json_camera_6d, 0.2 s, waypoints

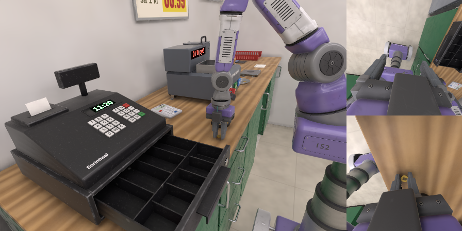R 183 75 761, 7 90 43, -85 -17 49, 20. L 325 -35 194, 7 90 43, -85 -17 49, 94. Camera 1306, -7 -90 -43
{"right": {"position": [0.183, 0.075, 0.761], "rotation": [-0.518, 0.401, -0.755, -0.852, -0.171, 0.494], "gripper": 0.020}, "left": {"position": [0.325, -0.035, 0.194], "rotation": [-0.517, 0.401, -0.756, -0.853, -0.170, 0.493], "gripper": 0.094}}

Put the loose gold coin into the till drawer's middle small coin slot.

{"right": {"position": [0.173, 0.049, 0.732], "rotation": [-0.518, 0.401, -0.755, -0.852, -0.171, 0.494], "gripper": 0.000}, "left": {"position": [0.326, -0.035, 0.193], "rotation": [-0.517, 0.401, -0.756, -0.853, -0.170, 0.493], "gripper": 0.094}}
